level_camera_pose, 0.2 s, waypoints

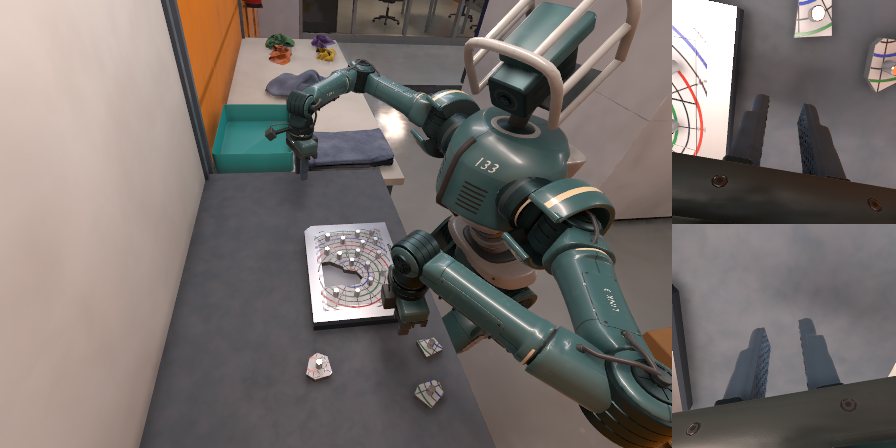R -69 568 840, -1 100 -1, -50 1 87, 26. L 168 593 363, 9 100 2, 10 1 -99, 26. Base. Camera 693, 4 68 74, 100 -6 0
R483642460499600499450501587026 L542648341509600502510501401026 B500500500

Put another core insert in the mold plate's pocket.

R483642460499600499450500587026 L549649327508600502513501401026
